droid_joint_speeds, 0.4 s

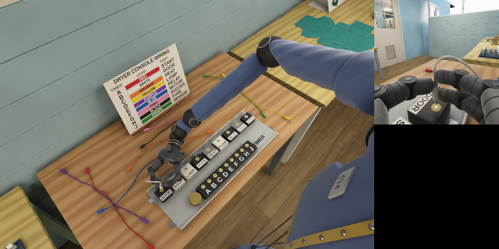R joints 57 45 -105 87 -4 55 136, 618 -45 81, -23 97 -8, 97 23 -7, 3, tips 0 -15 158, 15 6 160, -15 14 161. Torso joints 894. Base. Camera 307 243 1031, 31 -52 -80, -87 -49 -2

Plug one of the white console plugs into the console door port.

[-0.02, -0.02, 0.00, -0.03, 0.00, 0.01, -0.02, 1.00, 0.000, 0.000, 0.000, 0.000, 0.000, 0.000, 0.000, 0.000, 0.000, 0.000, 0.000, 0.000, 0.000]
